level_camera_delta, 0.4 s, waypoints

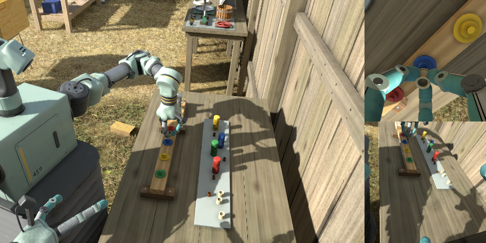R -202 597 425, 49 35 80, 82 12 -56, 142, tips 0 -82 147, 71 41 147, -71 41 147. L -22 773 966, 1 100 0, -37 0 -93, 12, tips 0 12 145, 14 -8 146, -12 -7 146. Base. Camera 877, 2 59 80, 100 -4 0

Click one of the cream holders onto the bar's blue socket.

R501500499500500500500 L495500507500500501497t500482489i472515480m527511481 B500500500
